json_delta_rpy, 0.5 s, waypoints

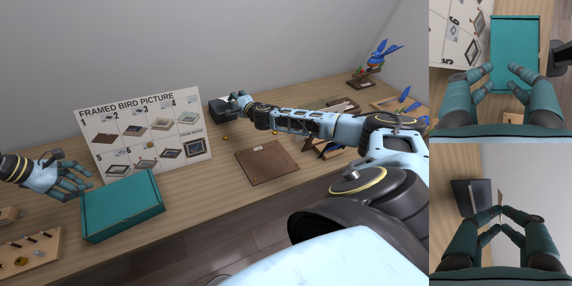R 612 -483 177, 91 -21 -35, 35 -8 94, 0, tips 19 -5 131, 19 9 131, -19 8 131, -19 -6 130. L 560 116 165, -4 -50 -87, -99 11 -2, 22, tips 19 19 131, 19 -19 131, -19 -19 131, -19 19 131. Base. Head -34 49. Camera 119 -45 658, 54 -37 -75, -56 -83 0

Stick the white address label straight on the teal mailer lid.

{"right": {"position": {"x": -78.8, "y": 56.4, "z": 40.2}, "rotation": {"roll": 0.3, "pitch": 2.3, "yaw": 1.8}, "thumb": {"thumb_x": 0.0, "thumb_y": 2.7, "thumb_z": -1.1}, "index": {"index_x": 0.0, "index_y": -4.8, "index_z": -2.0}, "middle": {"middle_x": 0.0, "middle_y": -4.2, "middle_z": -1.8}, "ring": {"ring_x": 0.0, "ring_y": 2.0, "ring_z": -1.0}}, "left": {"position": {"x": -0.3, "y": 0.1, "z": 0.3}, "rotation": {"roll": -0.1, "pitch": -0.1, "yaw": 0.0}, "thumb": {"thumb_x": 0.0, "thumb_y": 0.4, "thumb_z": -0.2}, "index": {"index_x": 0.0, "index_y": -0.4, "index_z": 0.1}, "middle": {"middle_x": 0.0, "middle_y": 0.0, "middle_z": 0.3}, "ring": {"ring_x": 0.0, "ring_y": -0.3, "ring_z": 0.5}}, "base": {"forward": 0.0, "left": 0.1, "turn_left": 0.0}}
